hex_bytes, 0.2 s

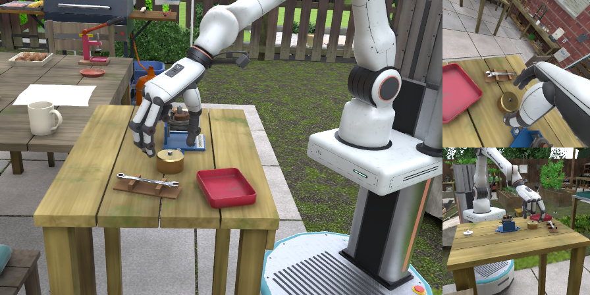R -94 411 944, -2 100 -1, -81 -2 -58, 90, tips 21 11 177, 33 122 178, 9 122 178, -14 57 94, -30 56 84. Base. Camera 477, 2 40 91, 100 -6 0

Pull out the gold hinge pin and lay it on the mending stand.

7FE80275C80080080056D800800800800800800800800800800800800800800800800800800
